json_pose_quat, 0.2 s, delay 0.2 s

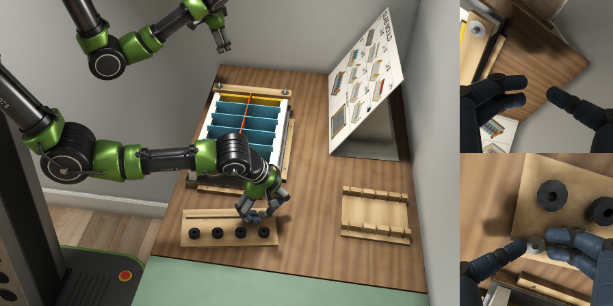R 654 -69 877, 3 2 -100, -85 -52 -3, 21, tips 0 -19 130, 12 18 131, -12 19 131. L 449 488 1021, 17 13 -98, -49 87 3, 21, tips 0 20 129, 12 -18 130, -12 -18 131. Base. Camera 730 -963 1833, -13 75 -64, 99 17 0
{"right": {"position": [0.654, -0.069, 0.877], "rotation": [0.014, -0.872, 0.489, -0.010], "gripper": 0.021, "thumb": [0.000, -0.019, 0.130], "index": [0.012, 0.018, 0.131], "middle": [-0.012, 0.019, 0.131]}, "left": {"position": [0.449, 0.488, 1.021], "rotation": [0.101, -0.248, 0.962, 0.044], "gripper": 0.021, "thumb": [0.000, 0.020, 0.129], "index": [0.012, -0.018, 0.130], "middle": [-0.012, -0.018, 0.131]}, "base": [0.000, 0.000, 0.000]}

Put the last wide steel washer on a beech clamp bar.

{"right": {"position": [0.654, -0.069, 0.875], "rotation": [0.015, -0.872, 0.489, -0.010], "gripper": 0.015, "thumb": [0.000, -0.014, 0.129], "index": [0.012, 0.013, 0.131], "middle": [-0.012, 0.014, 0.130]}, "left": {"thumb": [0.000, 0.020, 0.130], "middle": [-0.012, -0.018, 0.130]}}
